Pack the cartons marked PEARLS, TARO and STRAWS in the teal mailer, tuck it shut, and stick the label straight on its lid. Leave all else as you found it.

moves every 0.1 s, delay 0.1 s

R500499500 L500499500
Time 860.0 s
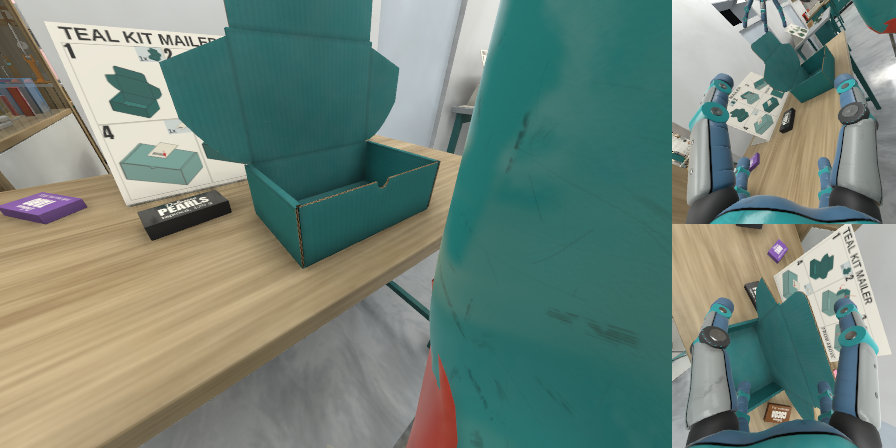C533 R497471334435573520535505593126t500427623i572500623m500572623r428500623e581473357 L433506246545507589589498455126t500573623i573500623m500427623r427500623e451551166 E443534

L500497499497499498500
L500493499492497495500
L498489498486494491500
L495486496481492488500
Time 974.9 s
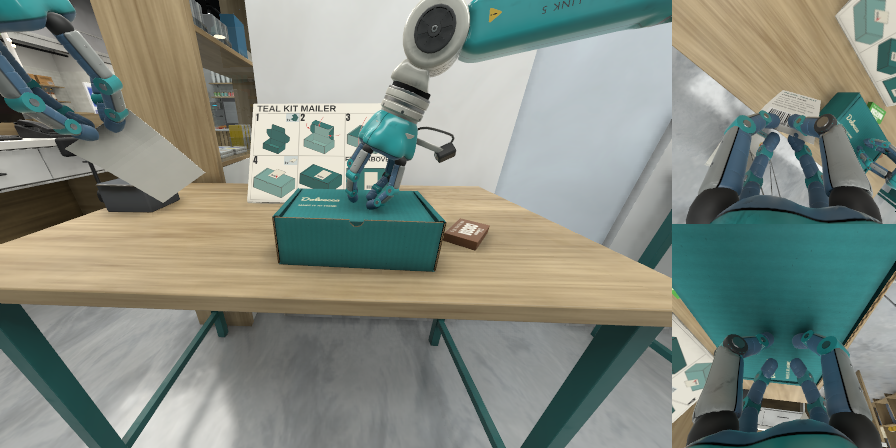C524 R513529343465593512429482431031t500474625i528500626m500519623r481500623e595468304 L440501320501590544504456590018t500515623i516500623m500484624r485500623e376470273 E496524

R511470505499500501500t500505498i493500498 L537493506510506512500r500500501
R523473512498500501500t500505498i490500497 L538495507509505511500e538488530
R533477517497500501500i491500497 L539497509508504510500e540487527
R538483519 L538498509507503509500
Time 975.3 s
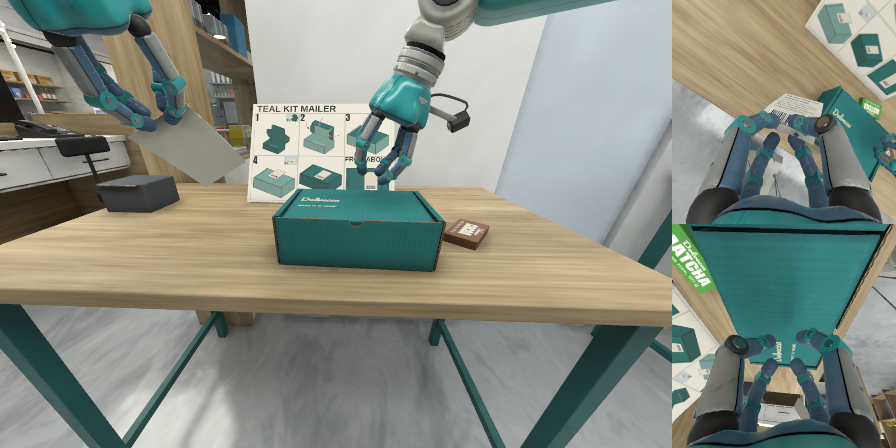C524 R520517347464593510429480432026t500479623i523500624m500519623r481500623e600464302 L456499324491582557520446582018t500515623i516500623m500484624r484500624e393466286 E496524

R540489520498501500500 L538499508506503508500
R539494520497501500500 L538500508505503507500r500500499
R530501515 L538501507505503507500
R518506509499500500500 L538502507505503507500
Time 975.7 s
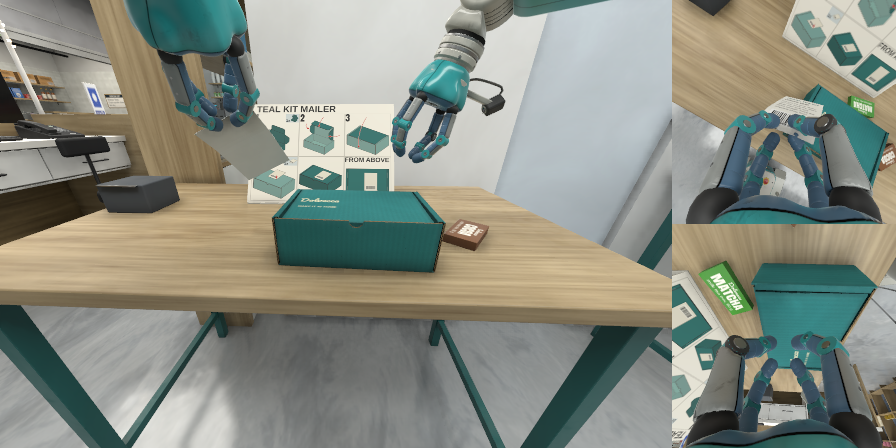C523 R537514356464593507429478433025t500480623i520500623m500519623r481500623e606465300 L473499328484575564530442576018t500515623i516500623m500484624r485500623e412464294 E496524

R508504504499500500500 L537502507504502506500r499500500
L538503507504502506500
L538504506504502507500
L538505506504502507500
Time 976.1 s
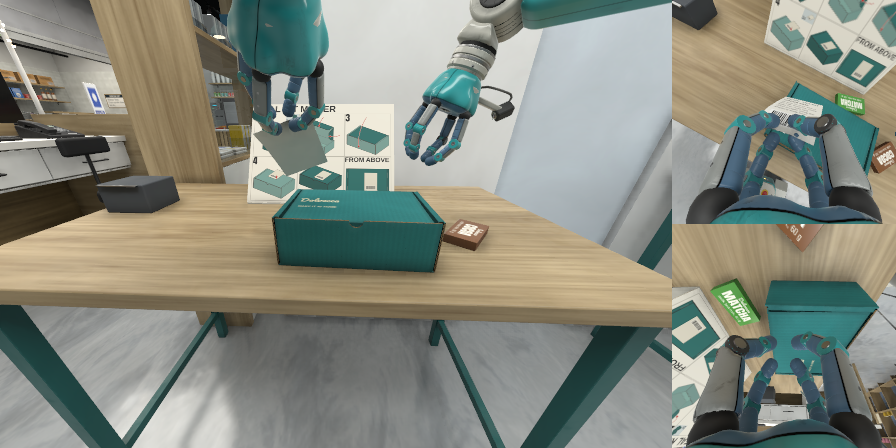C523 R540516358464593506429477434025t500480623i520500623m500519623r481500623e606466300 L487501331479570568537441572018t500515623i516500623m500484624r484500623e427464297 E496524

L538506506505502507500
L537508506505502507500
R500499499 L535511506505503508500
L533514505506503510500
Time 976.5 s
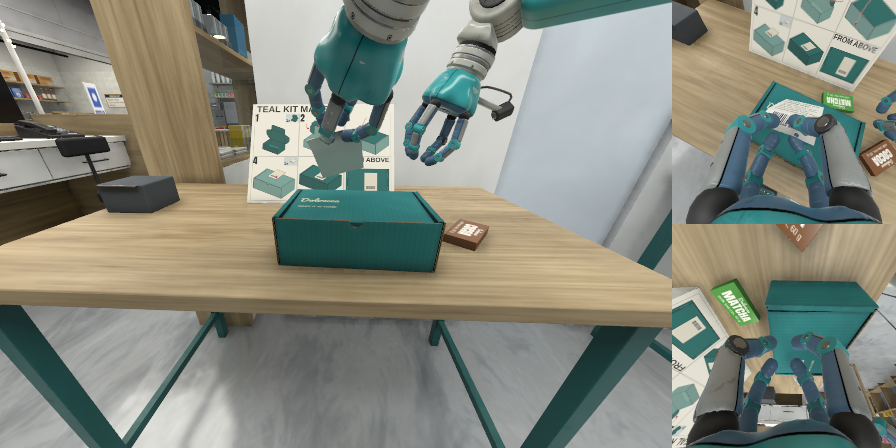C523 R540516358464593506429477434025t500480623i520500623m500519623r481500623e606466300 L506505335473562574547442566018t500515623i516500623m500484624r484500623e451464296 E496524

L523515503505502509500
L512512501504501507500
L503507500502501504500
hold
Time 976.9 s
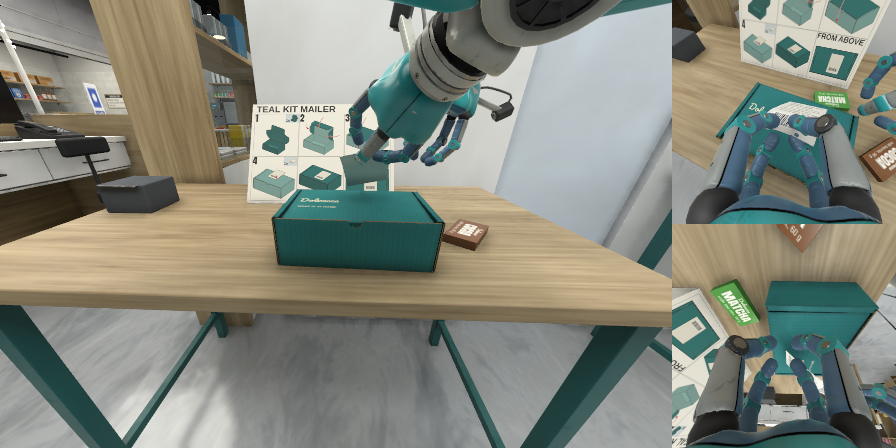C523 R540516358464593506429477434025t500480623i520500623m500519623r481500623e606466300 L514511337467553578556444561018t500515623i516500623m500484624r484500623e461467293 E496524

hold
hold
hold
hold
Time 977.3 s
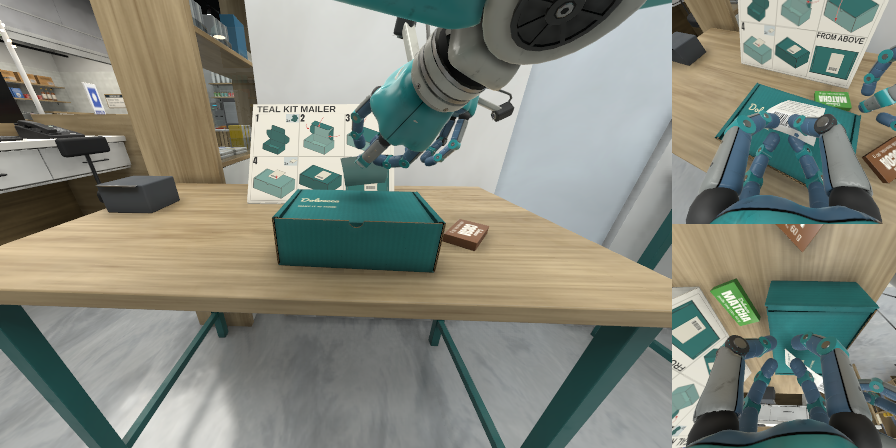C523 R540516358464593506429477434025t500480623i520500623m500519623r481500623e606466300 L514511337468553578556444561018t500515623i516500623m500484624r484500623e461467293 E496524

Lr501500500
hold
hold
hold
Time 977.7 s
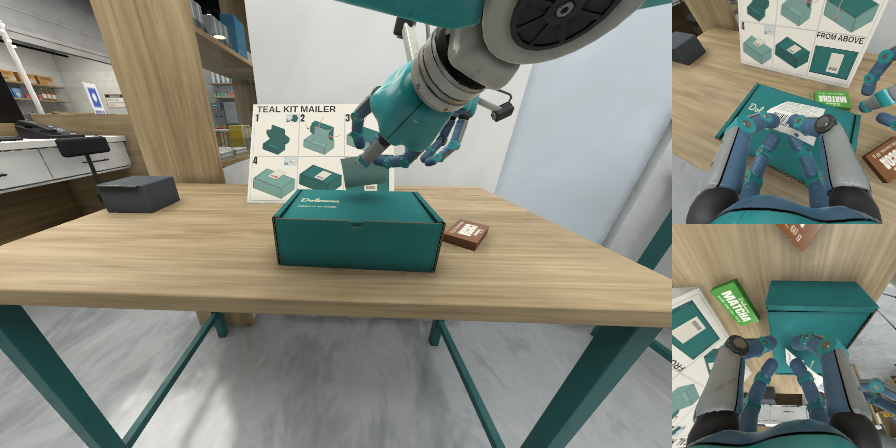C523 R540516358464593506429477434025t500480623i520500623m500519623r481500623e606466300 L514511337468553578556444561018t500515623i516500623m500484624r485500623e461467293 E496524

hold
R498499499500498500500
R497499499500497501500
R498499499500498501500 Lr500500501
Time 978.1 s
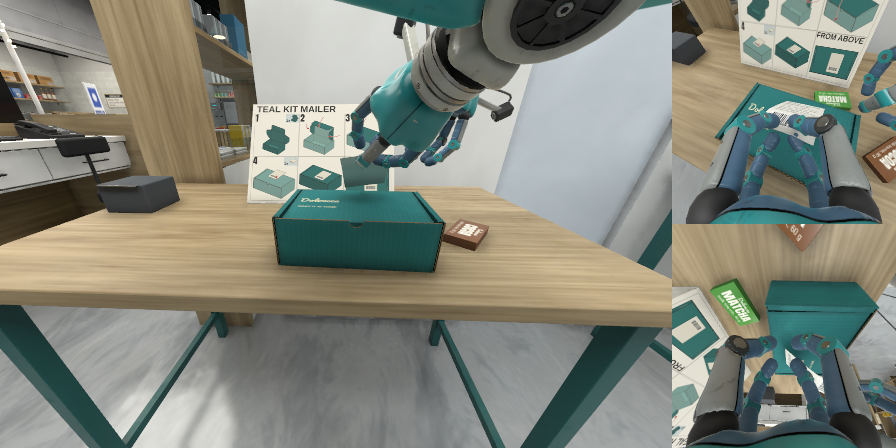C523 R539516358464593505430477432025t500480623i520500623m500519623r481500623e605466300 L514511337468553578556444561018t500515623i516500623m500484624r485500623e461467293 E496524

hold
hold
hold
Lr500500499
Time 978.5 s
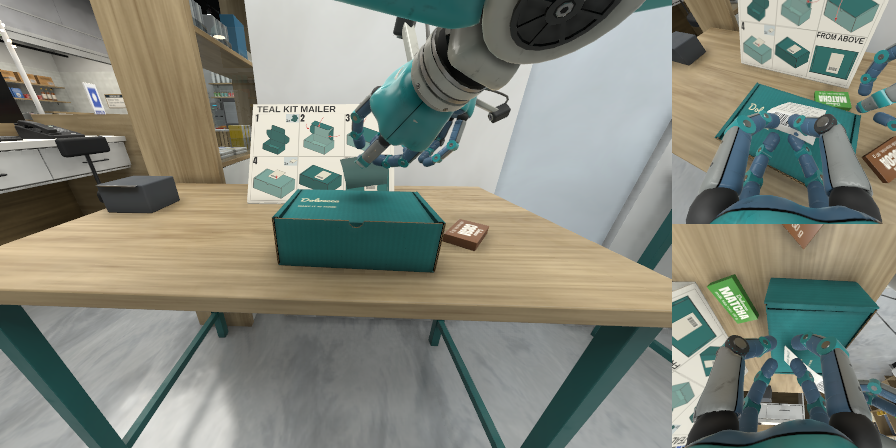C523 R539516358463593505431476432025t500480623i520500623m500519623r481500623e605466300 L514511337468553578556444561018t500515623i516500623m500484624r485500624e461467293 E496524

hold
Lr499500499
hold
hold
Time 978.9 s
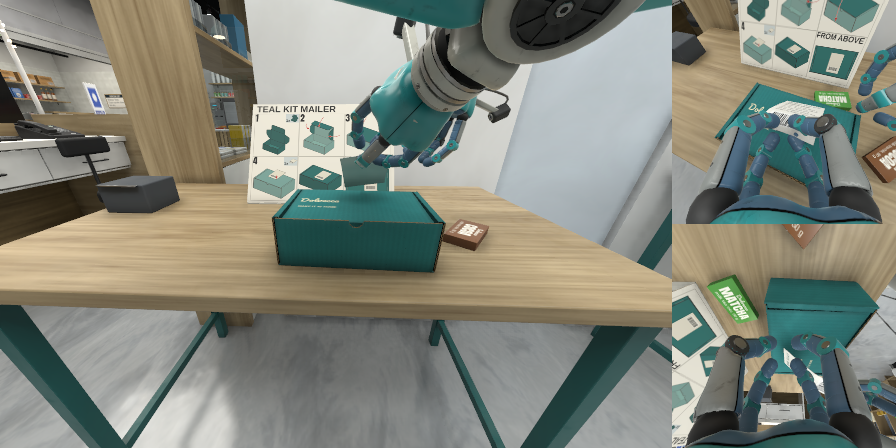C523 R539516358463593505431476432025t500480623i520500623m500519623r481500623e605466300 L514511337468553578556444561018t500515623i516500623m500484624r484500623e461467293 E496524

hold
hold
hold
L501498499e499511501
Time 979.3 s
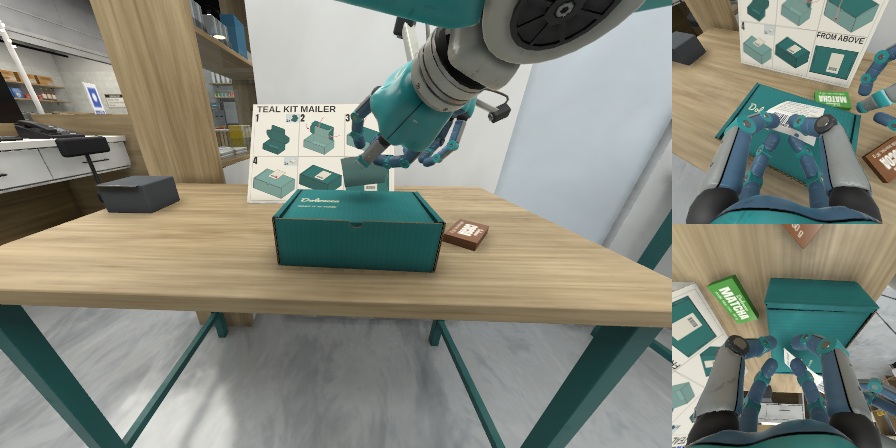C523 R539516358463593505431476432025t500480623i520500623m500519623r481500623e605466300 L514511337468553578556444561018t500515623i516500623m500484624r484500623e461467293 E496524

Le497520502
L500499499e496524502
Lr500500501e496524501
R498498499500498501500 L500501501501499501500
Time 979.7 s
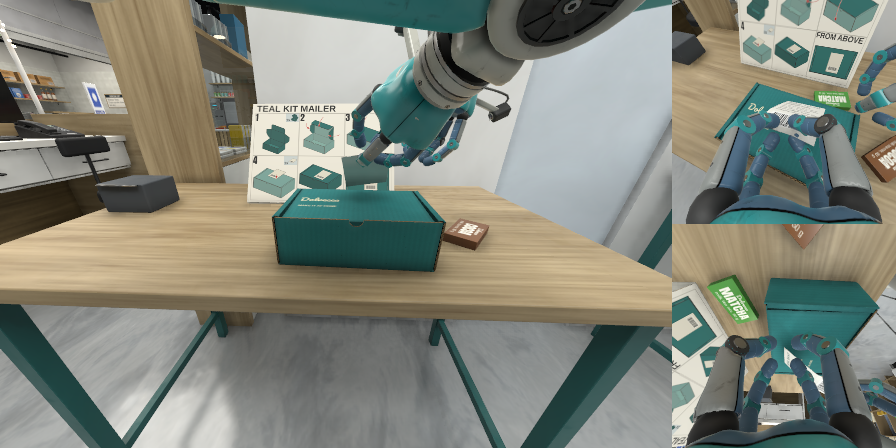C524 R539516358463593505431476432025t500480623i520500623m500519623r481500623e605466300 L514510337468553578556444561018t500515623i516500623m500484624r484500623e459476294 E496524

R496498499500497501500 L500504503501499502500
R492499498500494502500 L501508503501499503500r501500500
R488499498500491503500 L501511502500499502500
R483501499500493503500 L500511499
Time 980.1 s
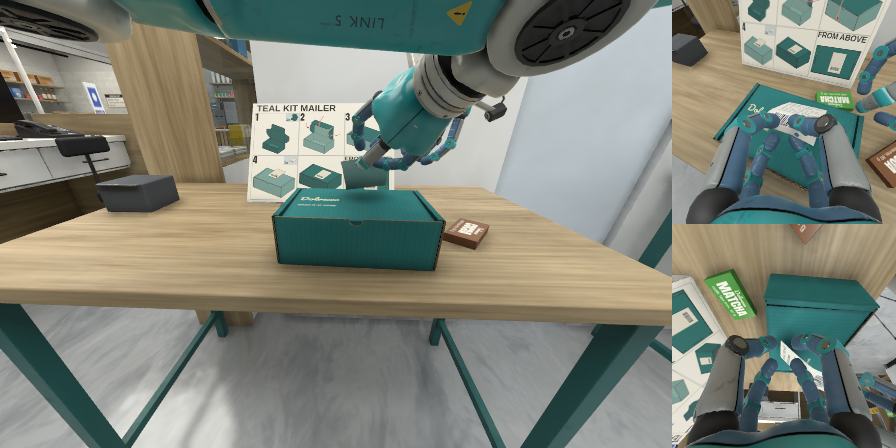C523 R537515358461592503435475428025t500480623i520500623m500519623r481500623e604467301 L514513338465552578557445561018t500515623i516500623m500484624r484500624e461478293 E496524

R478502500 L499511495
R475503500 L500511493
R475504499 L500511493r501500499
R476505498 L500512494
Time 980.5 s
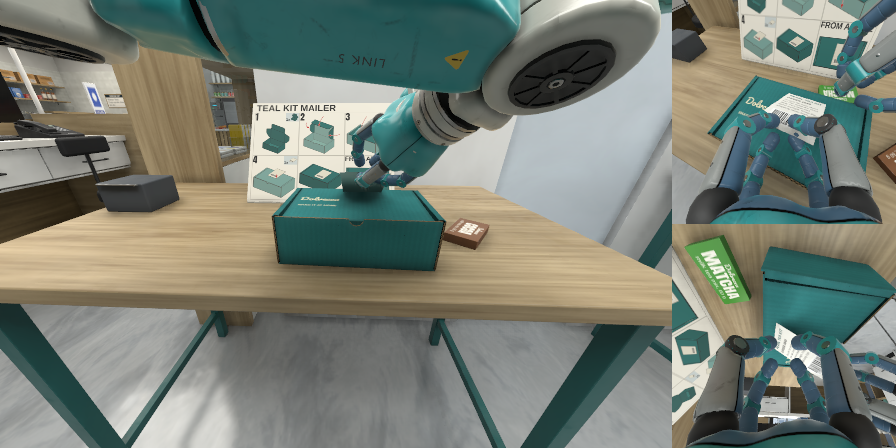C523 R527517358459591500440473424025t500480623i520500623m500519623r481500623e596469304 L514519336465552578557446562018t500515623i516500623m500484624r484500624e462481293 E496524

R476506497 L499512495
R477507494 L499511495
R479509492 L500511495r499500500
R483509492 L500510495
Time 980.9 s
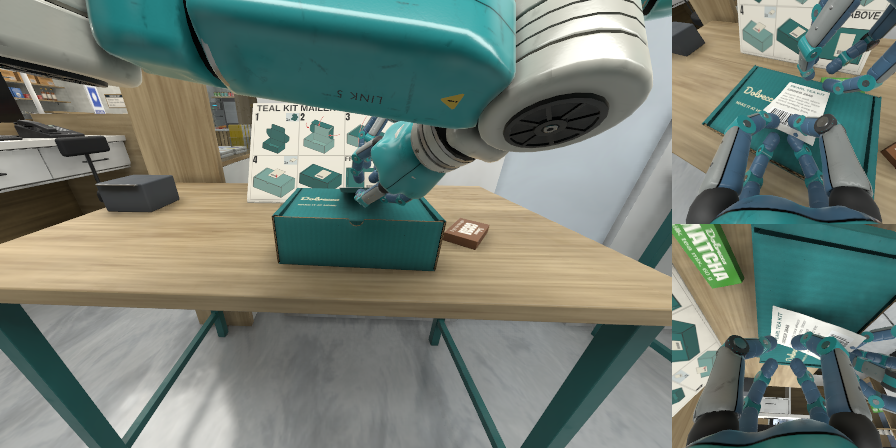C523 R516521356459591500440473424025t500480623i520500623m500519623r481500623e590470306 L514525334465552578557446562018t500515623i516500623m500484624r485500623e462485292 E496524

R487508493 L500507497
R493504495 L500503498e500507498
hold
hold
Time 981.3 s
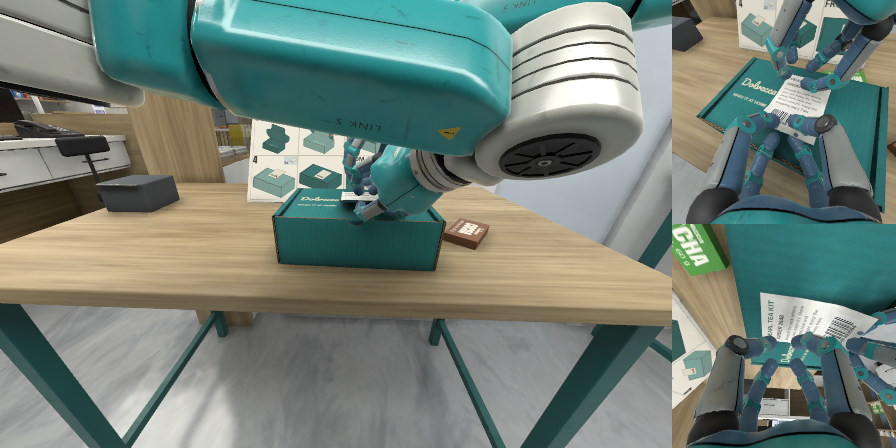C524 R512524354459591500440473424025t500480623i520500623m500519623r481500623e588472306 L514528333465552578557446562018t500515623i516500623m500484624r485500623e462487292 E496524

Lr499500501
hold
hold
hold
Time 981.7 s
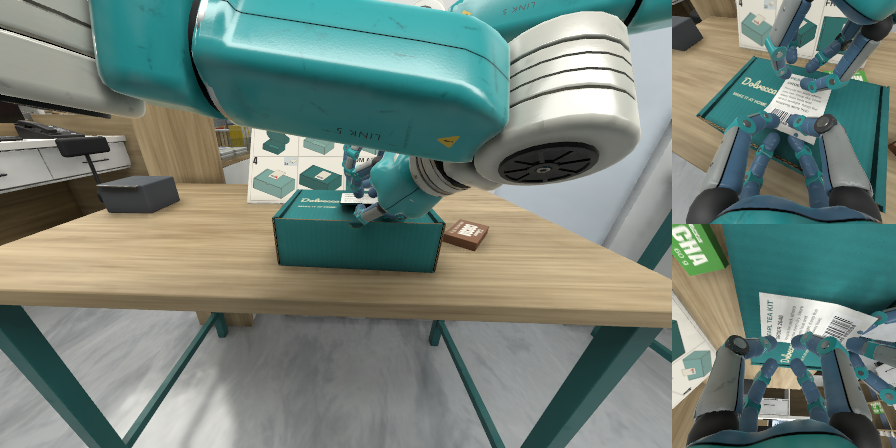C523 R512525354459591500440473424025t500480623i520500623m500519623r481500623e588472306 L514529333465552578557446562018t500515623i516500623m500484624r484500623e462488291 E496524

hold
R500506493
R499513487
R500513488
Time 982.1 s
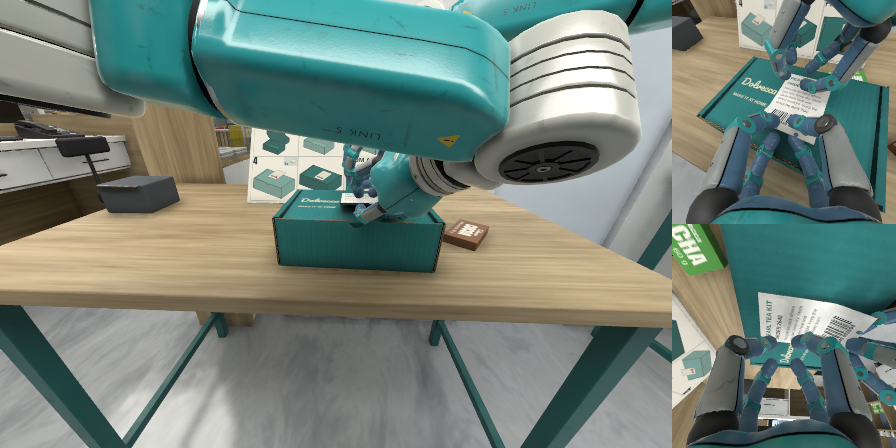C523 R512527352459591500440473424025t500480623i520500623m500519623r481500623e590473306 L514528333465552578557446562018t500515623i516500623m500484624r484500624e462488292 E496524

R500510493
R500508497
R500506498500500499500 Lr500500499
R500505498500500499500t500499501 Lr501500499
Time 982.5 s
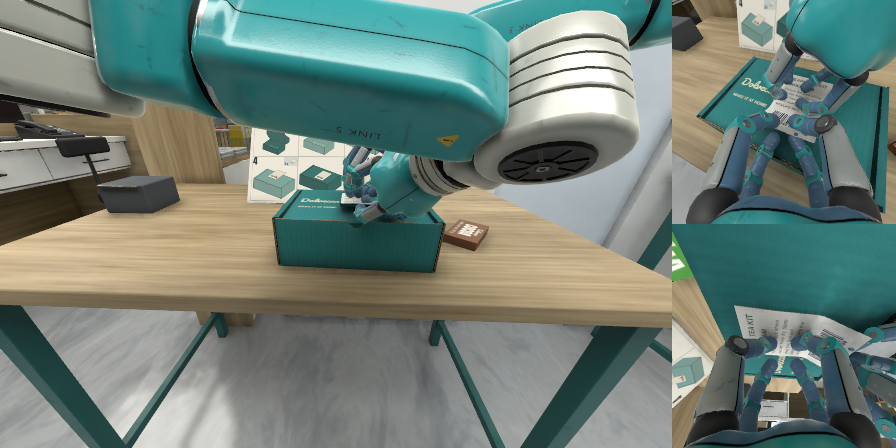C523 R512531350459591501440473424024t500481622i519500622m500519623r481500623e591475306 L514528334465552578557446562018t500515623i516500623m500484624r483500624e462488292 E496524

Ri502500501
Rt500498502
Rt500497502i503500502
Lr502500499
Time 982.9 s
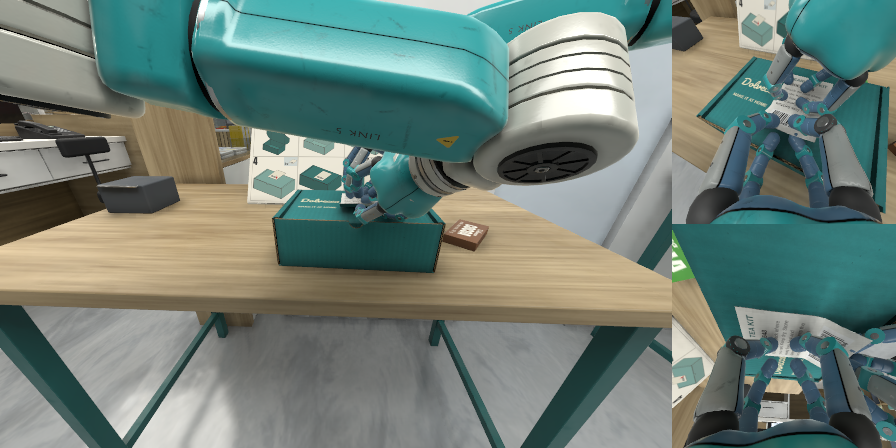C523 R512531350459591502440474424023t500482622i518500622m500519623r481500623e591474306 L514529334465552578557446562018t500515623i516500623m500484624r483500623e462488292 E496524

Rt500496502i504500502 L500498498
L500498496e500495501
L500498495r502500499
Rt500495502i505500502 L499499496
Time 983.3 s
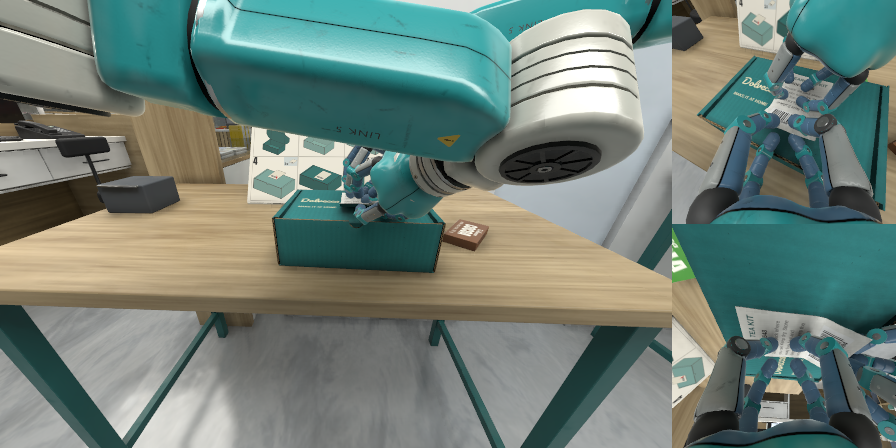C523 R512531350459591502440474424023t500482622i518500622m500519623r481500623e591474306 L514528333465552578557446562018t500515623i516500623m500484624r484500623e462487292 E496524

L499499497r499500500
Rt500494503i506500503
hold
Rt500494503i507500503
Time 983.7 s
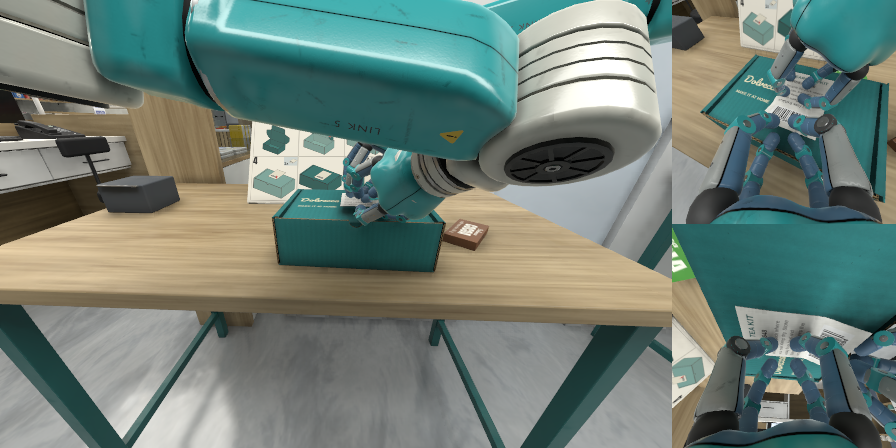C523 R512530350459591502440474424024t500482622i518500622m500519623r481500623e591474306 L514528332465552578557446562018t500515623i516500623m500484624r484500623e462487292 E496524

hold
Rt500493502 L499499497
L498499494e500495501
Rt500493503i508500503 L496499491e499489502
Rt500493503 L493497489e497486503
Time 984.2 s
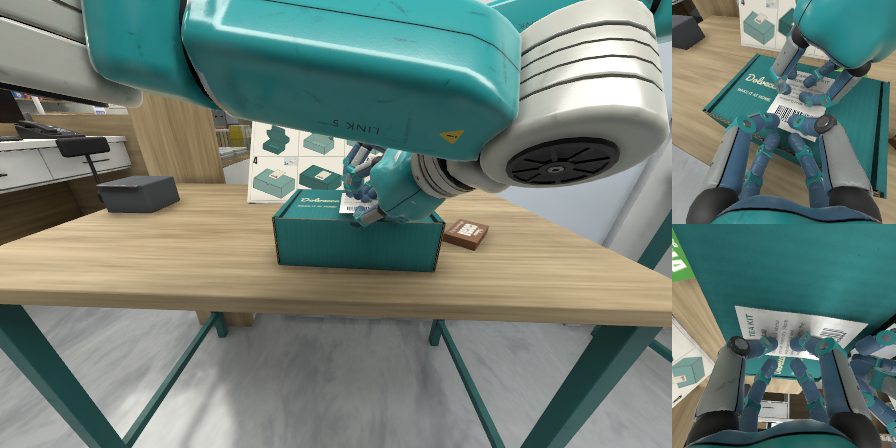C523 R512530350459591502440474424024t500481623i518500623m500519623r481500623e591474306 L513528330465552578557446562018t500515623i516500623m500484624r484500623e461484292 E496524

Ri509500503 L487495488e491485505
L482493489e488482506
Rt500492502 L477489492e485475506
L473484495e481468506
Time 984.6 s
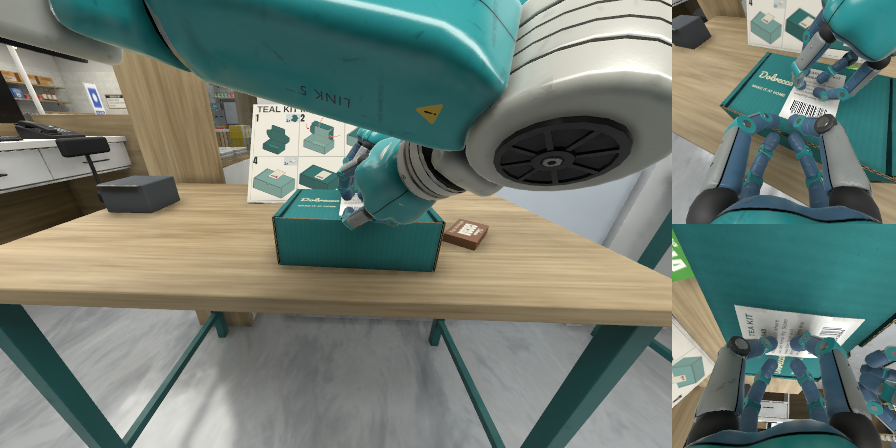C523 R512530350459591502440474424024t500481623i518500623m500519623r481500623e591474306 L507526325465552578557446561018t500515623i516500623m500484624r484500623e456476295 E496524

Ri509500502 L472483498e482465504
Ri510500502 L475485501e484467502
Rt500493503i510500503e500502500 L486490502e491479500
L496496500
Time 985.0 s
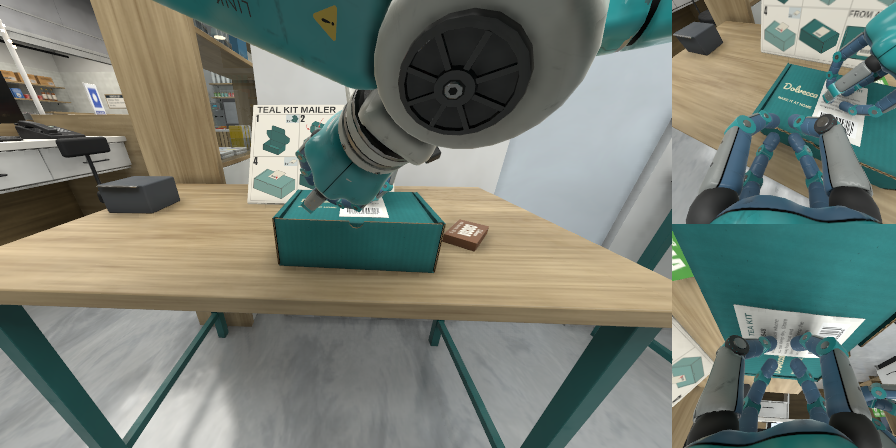C523 R511531350459591501440474424025t500480623i519500623m500519623r481500623e591474306 L497521324465552578557446561018t500515623i516500623m500484624r484500623e450465296 E496524

Rt500493503 L500499500
hold
R500505499 L498498500500499499500t500504500i504500499m500496499r496500500
R500499499 L490492500498499494500t500513500i513500499m500488499r488500500e484488501
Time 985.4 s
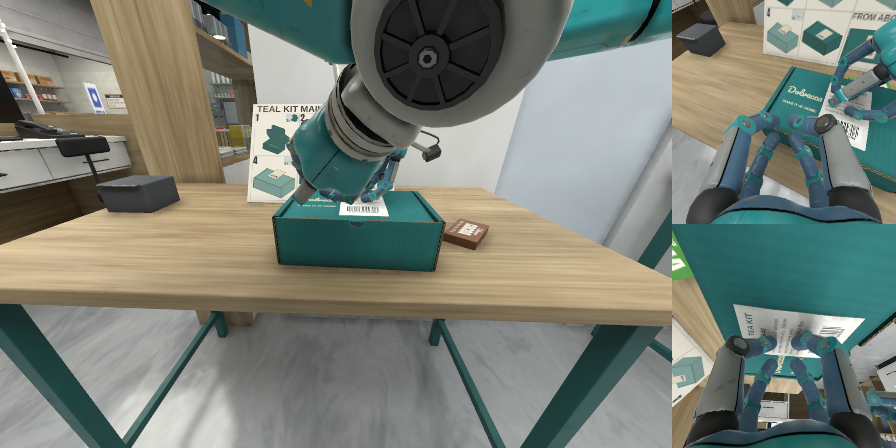C523 R511530350459591501440474424025t500480623i520500623m500519623r481500623e591473306 L496519325465552578557446562018t500516623i516500623m500484624r484500623e449462296 E496524

R500493498t500493503 L479485500496498488500t500520500i521500500m500480500r480500500e469474500
R500488494499500500500 L466474498493496483500t500525500i526500500m500474500r475500500e449463496
R499486489498500500500t500502499i498500499 L457466494491494480500t500526500i528500500m500472500r472500500e432466491
R498491483498500500500t500506498i493500498 L451464491491494480500t500527500i528500500m500471500r472500500e424475484
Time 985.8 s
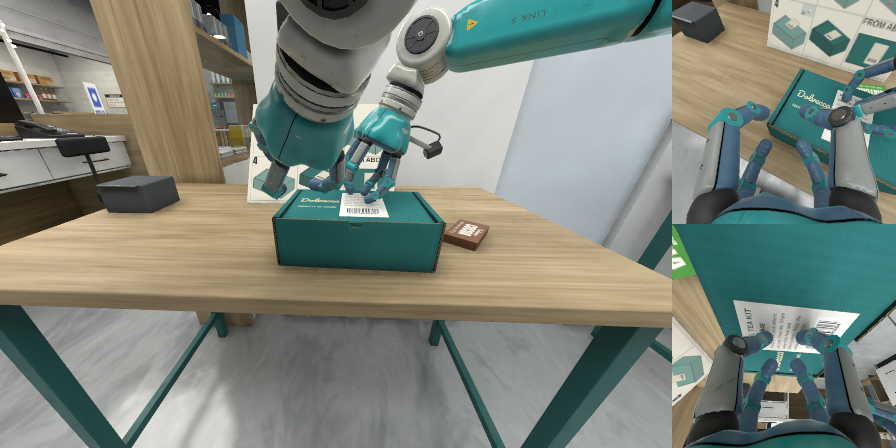C524 R511528349459591500440474425032t500474626i527500626m500519623r481500623e591472306 L487513324471562573546441567055t500535623i534500623m500467623r467500623e436453295 E496524

R498498481498500500500t500506498i493500498 L448467490492494482500t500527500i528500500m500471500r471500500
R499505484497500500500 L447473490493495485500t500519500i522500499m500478499r478500499
R499508488497500500500 L446476491493495487500i513500499r487500499
R499509493498500500500 L443480491493495489500t500504499
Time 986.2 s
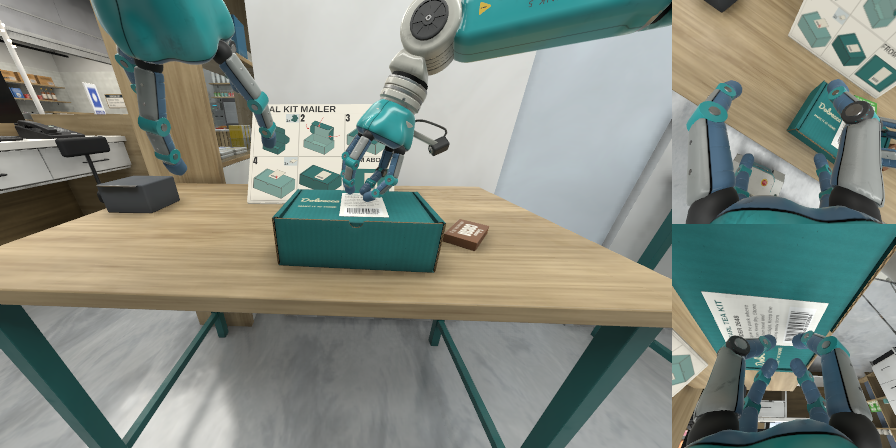C523 R511528341459591496440470426026t500480624i521500624m500519623r481500623e594472305 L462499320486577562521441578126t500570624i570500623m500430623r430500623e395444281 E496524

R500509497 L442483491493495490500
R501507499499500500500 L442487491493494489500
R500505499 L441490491492494489500
Rt500499500 L440496491491493488500
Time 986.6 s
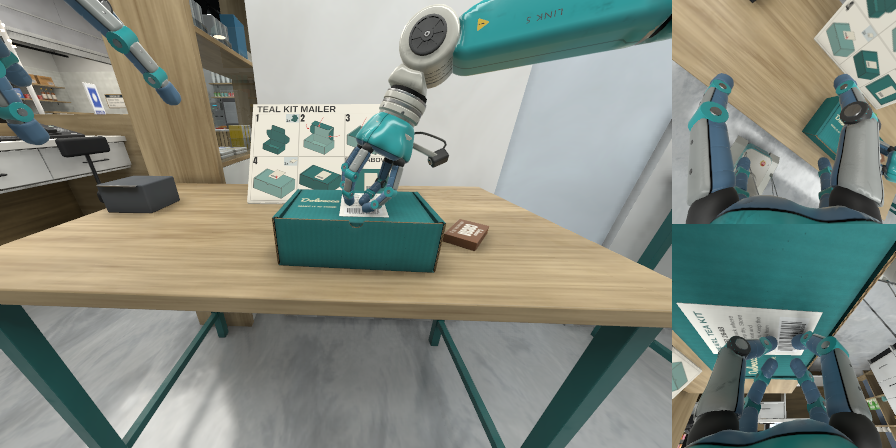C523 R511531340459591495440469426024t500482623i520500624m500519623r481500623e594473305 L437493316495585553505447585126t500572623i573500623m500428623r427500623e370447257 E496524

R500504498501500500500 L444502492490492487500
R500504498504500500500t500497501 L461508495490493488500
R500504498507500500500 L480511498492495491500
R501503498507500500500t500496502 L493508500496497496500
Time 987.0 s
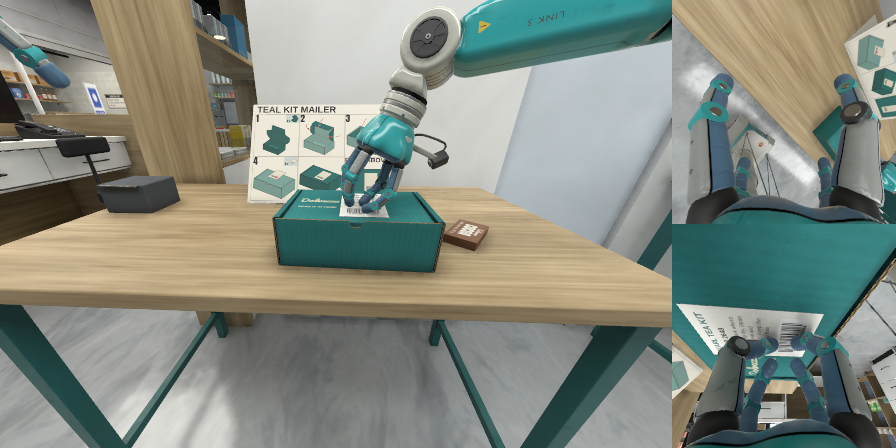C523 R511531340459591499440473425023t500482622i519500623m500519623r481500623e595473305 L417495313507591540487461591126t500572623i573500623m500428623r427500623e362450240 E496524

R501502498505500500500 L498502500499498499500
R501496499t500495502
R500489500499500500500
R500479501498500500500
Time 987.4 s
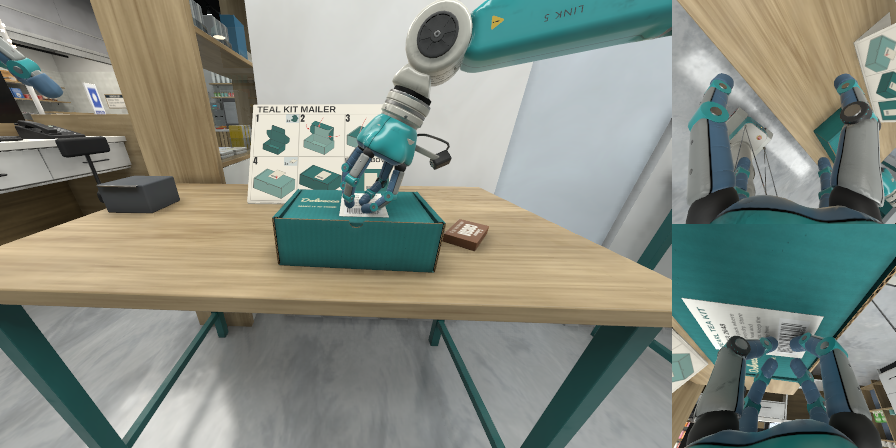C523 R511530340459591504440477424027t500479624i519500623m500519623r481500623e596471304 L416497313508592538484463592126t500572623i573500623m500428623r427500623e362450240 E496524

R500473501498500500500t500501499
R500481500t500502499
Rt500502499
hold
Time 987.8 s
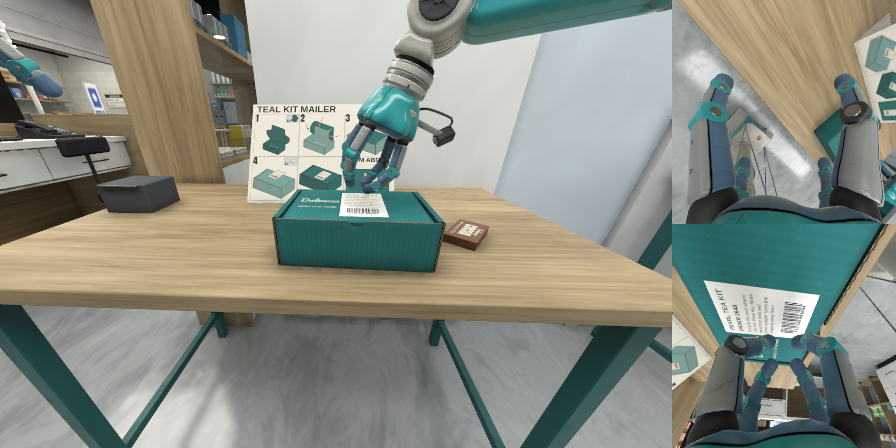C523 R511523340459591502440475424026t500479623i520500623m500519623r481500623e596468304 L416497313508592538484463592126t500572623i573500623m500428623r427500623e362450240 E496524

Rt500501500
R501496499501499500500t500496500i505500500m500505500r495500500
R506487498505495498500t500487500i513500500m500513500r487500500
R513476496509492496500t500480500i521500500m500521500r479500500
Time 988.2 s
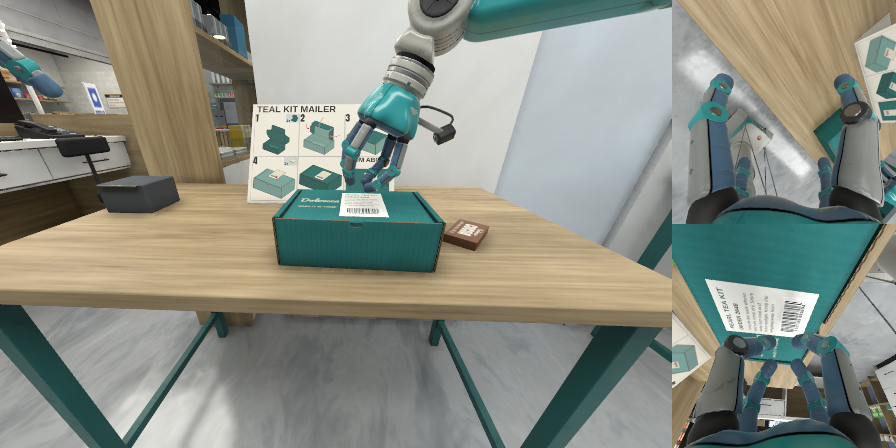C524 R512521340460592504442478422035t500475623i524500623m500524623r476500623e597466304 L416497313508592538484463592126t500572623i573500623m500428623r427500623e362450240 E496524

R527467491511490494500t500475500i525500500m500526500r474500500
R541463488512488493500t500474500i528500500m500528500r472500500
R550465486511488493500t500473500i528500500m500528500r472500500
R553468485510489493500t500478500i526500499m500526499r474500499
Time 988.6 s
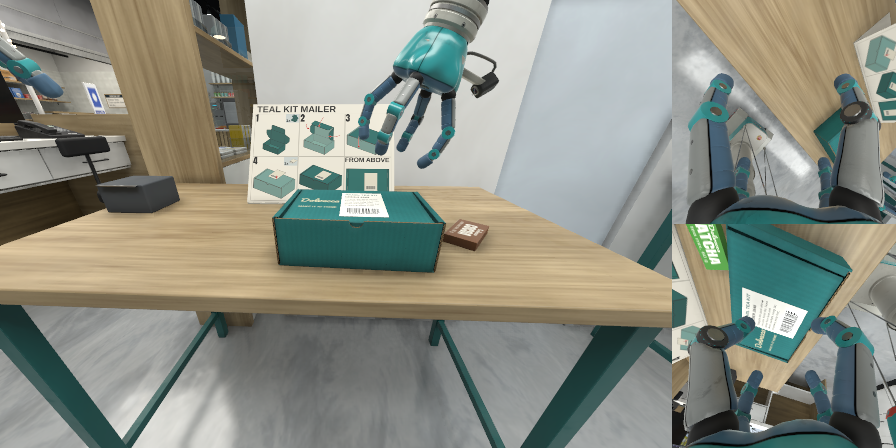C523 R525508337467593513453496412090t500447624i551500624m500551624r449500624e605459299 L416497313508592538484463592126t500572623i573500623m500428623r427500623e362450240 E496524

R554472485509490493500r483500499e540482466
R555475485509490493500t500492499e538485463
R556478484509489492500e537490460
R557482484509489491500e535493457
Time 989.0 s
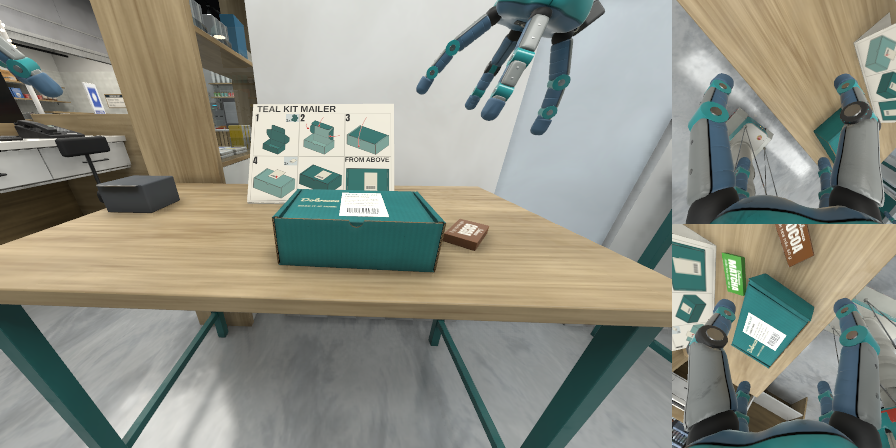C523 R552495330475594524470516406126t500428623i572500623m500572623r427500623e627450280 L416497313508592538484463592126t500572623i573500623m500428623r427500623e362450240 E496524

R557490484510487489500e532496454
R553497485511486488500
R536506489509488489500
R518510495507491491500
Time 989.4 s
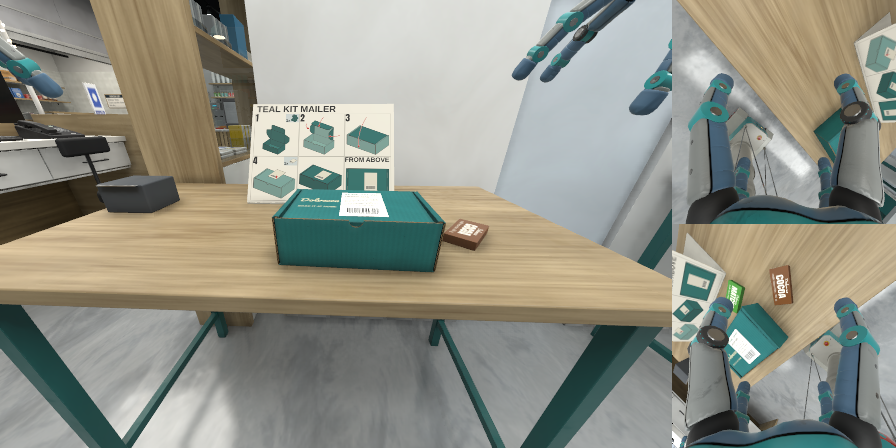C523 R574494325484593534492534406126t500427623i573500623m500572623r427500623e639450262 L416496313508592538484463592126t500572623i573500623m500428623r427500623e362450240 E496524

R506507499503495495500
hold
R500499499
hold
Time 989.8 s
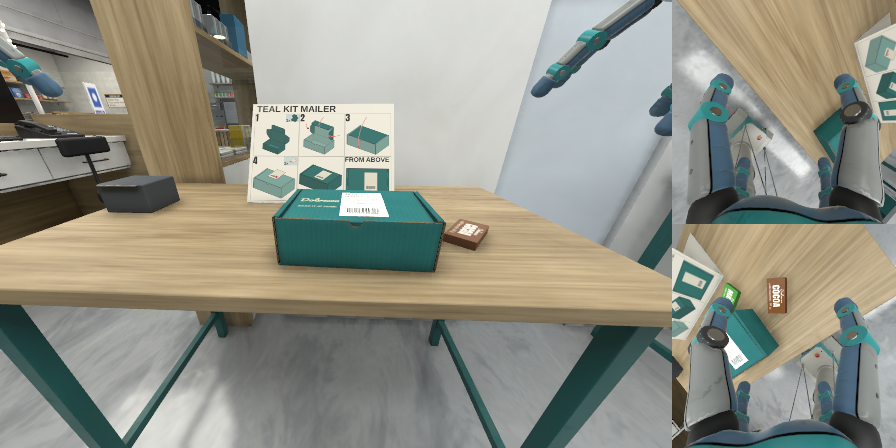C523 R576496324487592536498536407126t500427623i573500623m500572623r427500623e640450260 L416496313508592538484463592126t500572623i573500623m500428623r427500623e362450240 E496524

hold
hold
hold
hold
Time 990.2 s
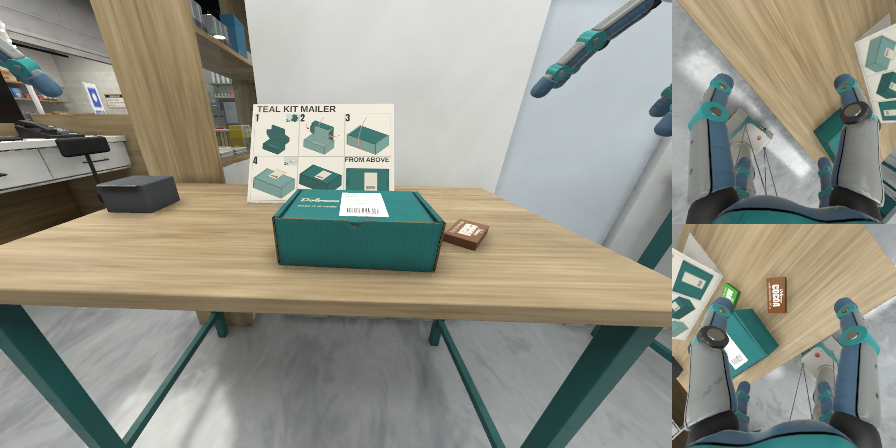C523 R576496324487592536498536407126t500427623i573500623m500572623r427500623e640450260 L416496313508592538484463592126t500572623i573500623m500428623r427500623e362450240 E496524

hold
hold
hold
hold
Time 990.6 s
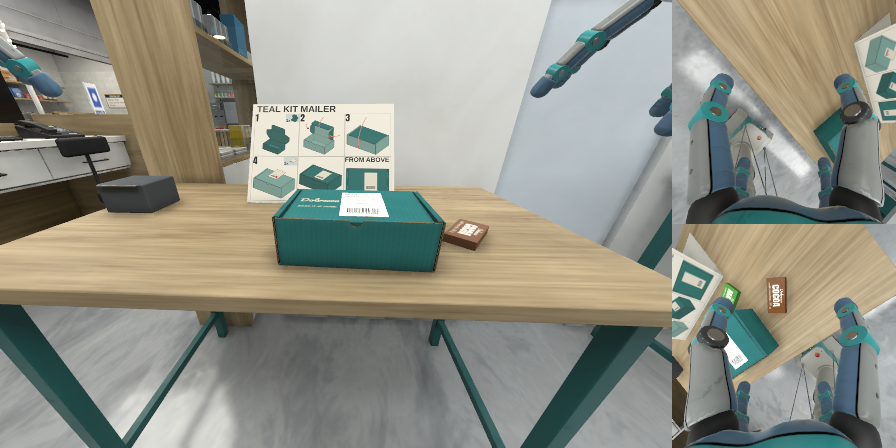C523 R576496324487592536498536407126t500427623i573500623m500572623r427500623e640450260 L416496313508592538484463592126t500572623i573500623m500428623r427500623e362450240 E496524

hold
hold
hold
hold
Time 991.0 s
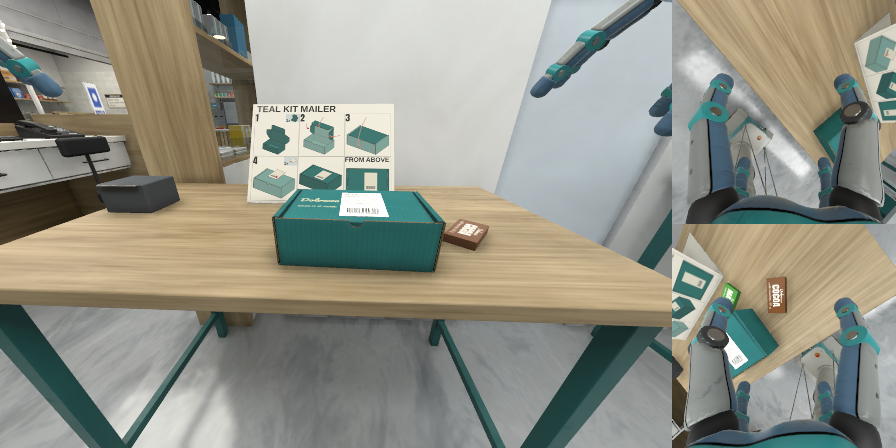C523 R576496324487592536498536407126t500427623i573500623m500572623r427500623e640450260 L416496313508592538484463592126t500572623i573500623m500428623r427500623e362450240 E496524

done
